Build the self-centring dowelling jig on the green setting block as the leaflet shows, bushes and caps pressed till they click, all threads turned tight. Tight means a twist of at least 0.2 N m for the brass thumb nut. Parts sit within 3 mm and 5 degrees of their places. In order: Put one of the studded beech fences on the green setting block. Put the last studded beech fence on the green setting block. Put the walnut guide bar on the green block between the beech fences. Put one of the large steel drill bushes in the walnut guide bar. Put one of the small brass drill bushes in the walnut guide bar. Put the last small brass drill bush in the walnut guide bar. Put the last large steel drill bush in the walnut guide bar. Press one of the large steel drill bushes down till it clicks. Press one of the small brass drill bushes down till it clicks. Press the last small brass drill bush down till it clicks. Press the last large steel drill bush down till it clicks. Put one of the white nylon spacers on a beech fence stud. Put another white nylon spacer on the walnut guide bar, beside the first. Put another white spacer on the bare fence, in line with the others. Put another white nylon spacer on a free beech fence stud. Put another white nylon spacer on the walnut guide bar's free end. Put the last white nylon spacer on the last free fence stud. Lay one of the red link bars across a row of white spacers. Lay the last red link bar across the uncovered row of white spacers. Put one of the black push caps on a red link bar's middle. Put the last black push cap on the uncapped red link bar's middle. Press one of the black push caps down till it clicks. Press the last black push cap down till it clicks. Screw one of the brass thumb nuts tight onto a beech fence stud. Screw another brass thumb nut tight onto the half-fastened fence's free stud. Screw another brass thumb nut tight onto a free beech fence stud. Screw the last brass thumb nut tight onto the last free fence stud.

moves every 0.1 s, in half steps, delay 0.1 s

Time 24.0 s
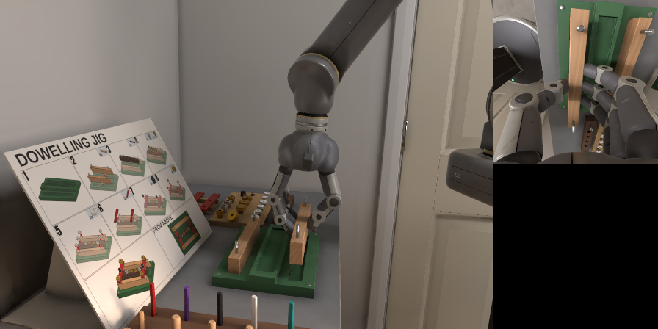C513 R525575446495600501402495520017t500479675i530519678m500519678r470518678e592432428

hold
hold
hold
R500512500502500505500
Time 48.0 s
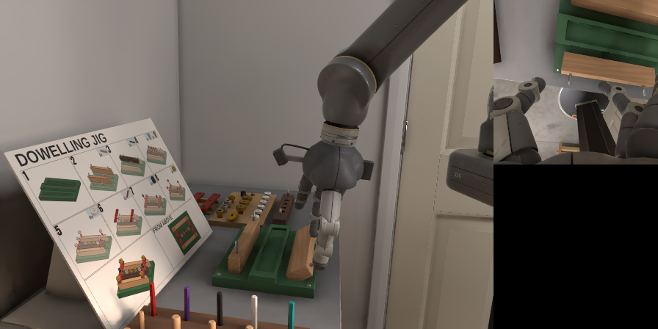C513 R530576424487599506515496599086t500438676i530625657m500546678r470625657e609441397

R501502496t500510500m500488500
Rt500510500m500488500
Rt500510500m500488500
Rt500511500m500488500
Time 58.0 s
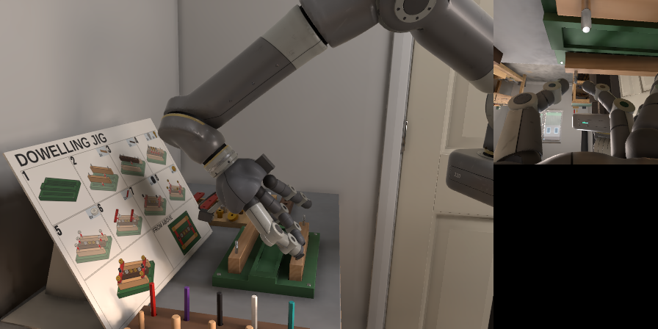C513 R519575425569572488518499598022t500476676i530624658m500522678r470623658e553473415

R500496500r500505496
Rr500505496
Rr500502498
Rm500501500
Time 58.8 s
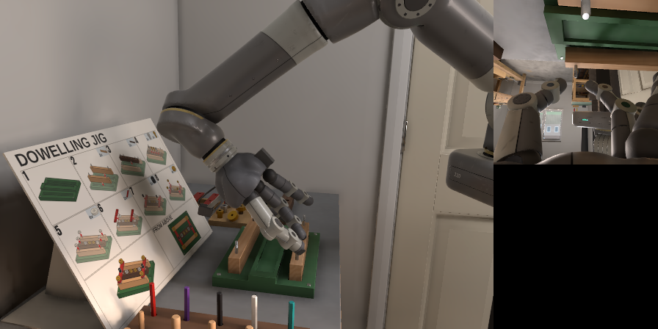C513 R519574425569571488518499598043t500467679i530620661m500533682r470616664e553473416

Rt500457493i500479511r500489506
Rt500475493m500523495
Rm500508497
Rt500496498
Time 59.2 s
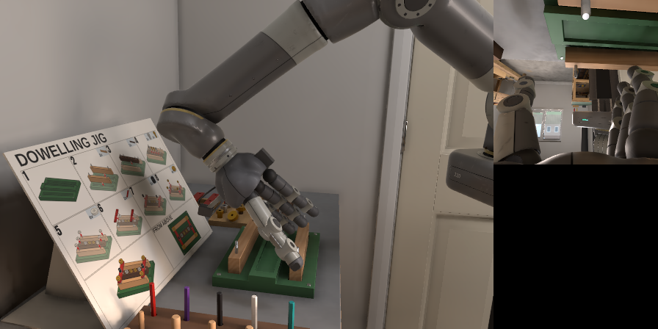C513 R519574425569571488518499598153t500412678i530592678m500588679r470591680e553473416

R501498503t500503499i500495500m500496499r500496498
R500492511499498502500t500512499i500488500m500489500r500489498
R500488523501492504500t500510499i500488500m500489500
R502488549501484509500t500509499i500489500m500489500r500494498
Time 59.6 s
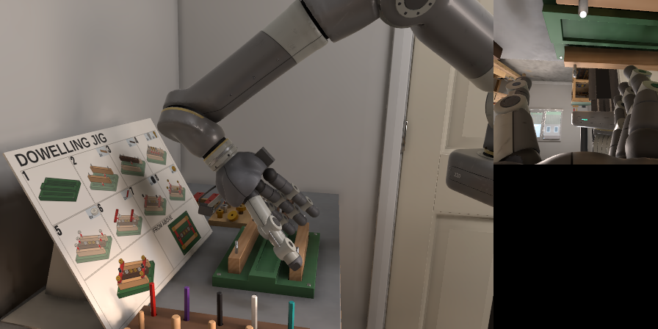C513 R519573427569572489517499599143t500416677i530582679m500582679r470581680e554471416

R504490573502474513500t500507499i500489499m500489499r500492498
R506492591502464518500t500507499i500489499m500489499r500490499
R508496598502458520500t500507500i500489500m500489500r500490500e531460496
R507498600500452523500t500507500i500488500m500488500r500488500
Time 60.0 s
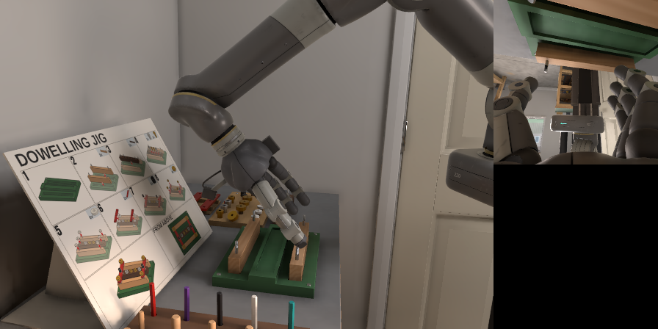C513 R520572442563578502499499600123t500423676i530569678m500570678r470572678e557465417

R506498602497446527500t500508500i500487500m500487500r500488500
R506496602493444527500t500508500i500488500m500488500r500489500
R508496603491442526500t500509500i500488500m500488500r500488500
R508498605488442528500t500510500i500488500m500488500r500488500
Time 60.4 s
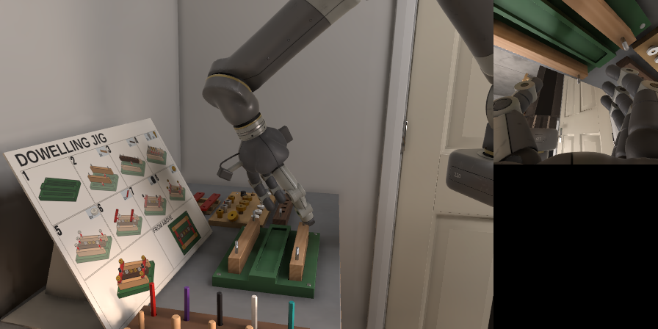C513 R521572464543588519461499592101t500431676i530555678m500555678r470558678e566453420

R508498605486442527500t500510500i500488500m500488500r500488500
R508496603484444522500t500511500i500488500m500488500r500488500
R508498598483448519500t500511500i500488500m500488500r500488500
R506500591484454516500t500510500i500488500m500488500r500488500e521474578
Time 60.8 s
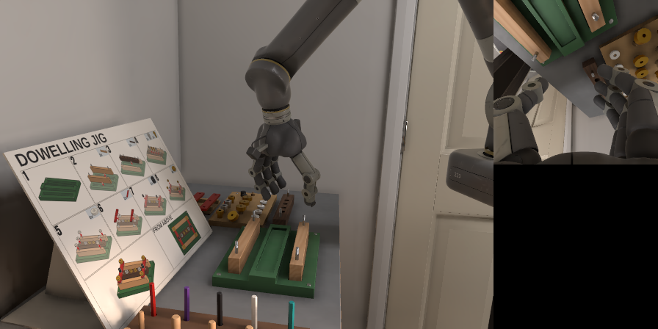C513 R522572487516596521426498567077t500442676i530541678m500542678r470545678e575440435

R505500587485460514500t500511500i500495500m500495500r500488500e506490561
R504506580484464509500t500512500i500495500m500495500r500495500e495498562
R504518573487468508500t500512500i500497500m500497500r500495500e490506571
R503530563487472506500t500512500
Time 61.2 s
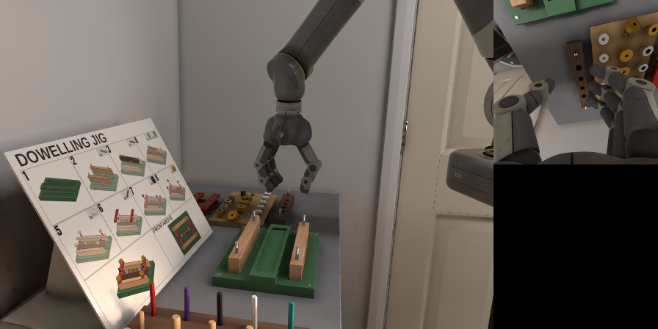C513 R523572506501599511408497540055t500454676i530532678m500532678r470531678e577437451

R502542547490476505500t500504500i500499500m500499500r500499500
R502548530492482504500t500503499i500498500m500498500r500497500
R499540515495488502500t500504499i500499500m500499500r500499500
R501524504497494503500t500503499
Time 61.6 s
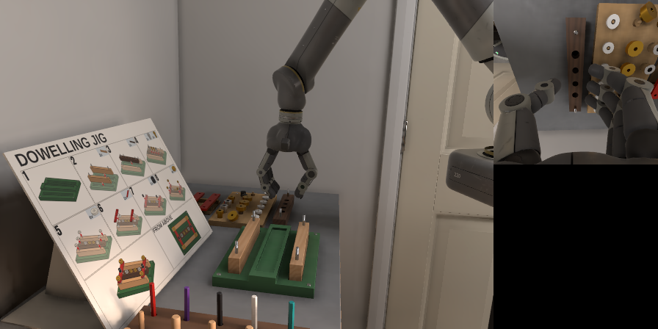C513 R523581517497600503403496523043t500463676i530529678m500529678r470529678e573441466

R503510499497498501500t500505499i500499499m500498499r500498499
Rt500502500i500501500m500501500r500501500
Rt500501500i500500501m500499500r500499500
R500500500t500503500i500499500m500499500r500499500
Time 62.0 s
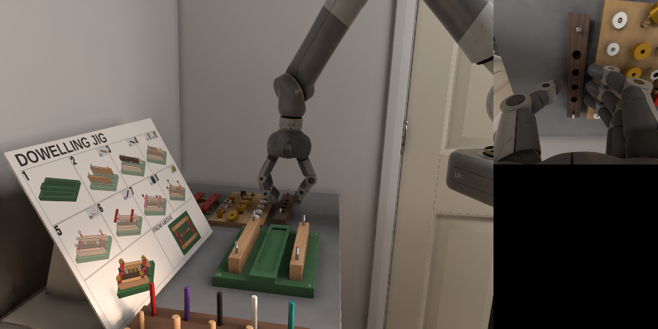C513 R523584518496600501402496520038t500467675i530528678m500528678r470528678e572442469

R500502500t500501500i500501500m500501500r500501500
R500508500t500501500i500499500m500500501r500500499
R500516500i500501500m500501500r500501500
R500522500m500501500
R500522500t500501501
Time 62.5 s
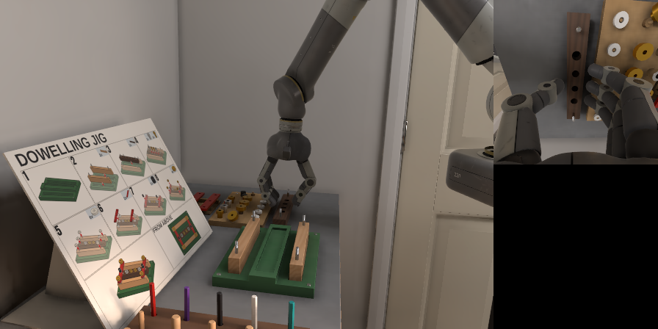C513 R523586518496600501402496520037t500468675i530528678m500528678r470528677e571443469

R500518500
R500512500
hold
hold
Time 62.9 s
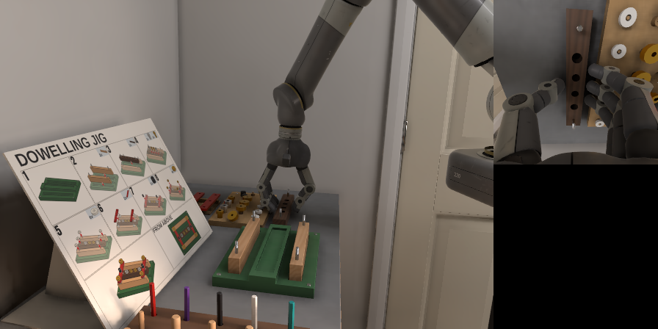C513 R523590518496600501402496520037t500469676i530529678m500529678r470528678e569445471

hold
Rt500506500i500495500m500495500r500496500
hold
Rr500496500
Rt500500499i500499500m500495500r500496500
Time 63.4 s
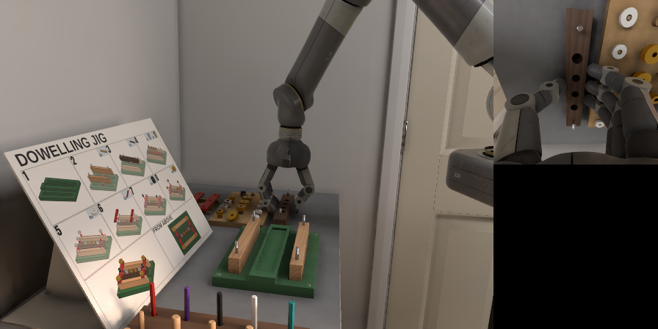C513 R523590518496600501402496520031t500472676i530526678m500526678r470526678e569445471

Rt500504499i500499500m500499500r500499500
Rt500512496i500495499m500495499r500496499
Rt500520493i500491497m500493497r500493497
Rt500521492i500490497m500491497r500491497
R500496500i500489497m500490497r500490497
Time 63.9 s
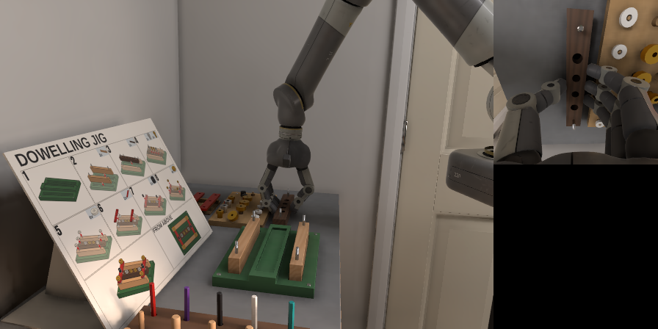C513 R523590518496600501402496520027t500474676i530525678m500525678r470525678e569445471

R500488500t500519493m500489497
R499476497
R499460491
R497450480
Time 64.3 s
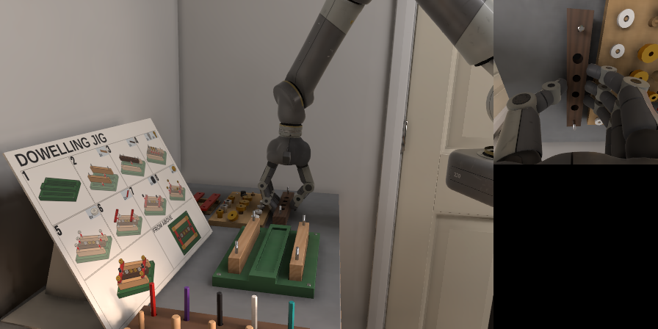C513 R523587517496600501402496520027t500475675i530524678m500525678r470525678e572442469

R494452462
R490462439
R486476419
R483488403
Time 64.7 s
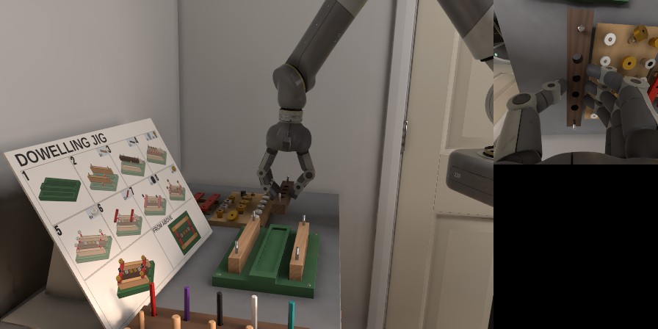C513 R522578509495600501402495520027t500475675i530524678m500524678r470525678e576438463

R482496394
R481500391
R481500391
R483500392
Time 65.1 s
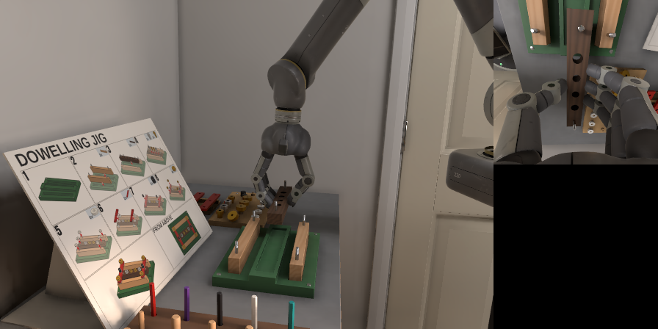C513 R518577486496600501402496520027t500475675i530524678m500524678r470525678e579435452

R482498394
R482498396
R482500400
R485500416
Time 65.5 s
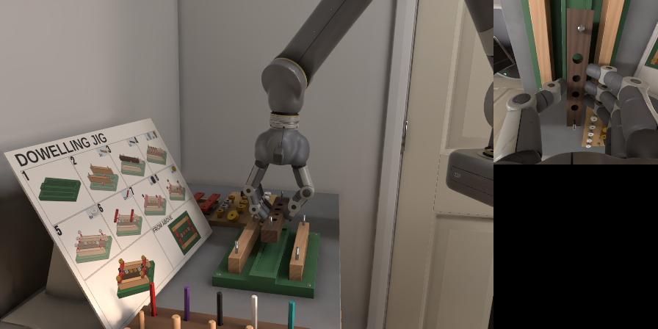C513 R514576463496600501402496520027t500475675i530524678m500524678r470525678e581435441

R490500444
R496500469
hold
hold
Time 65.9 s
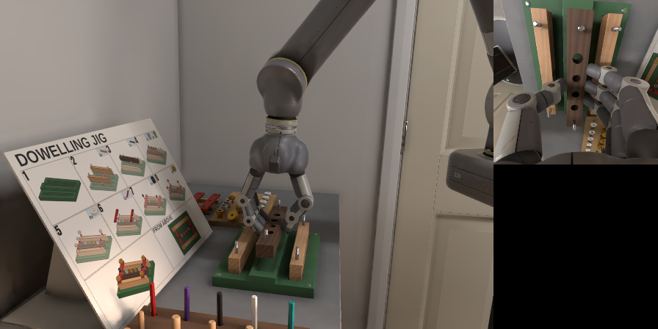C513 R512577449496600501402496520027t500475675i530524678m500524678r470525678e581436435

R499498502
R500498500
R500504500501500503500
R502514501503500510500
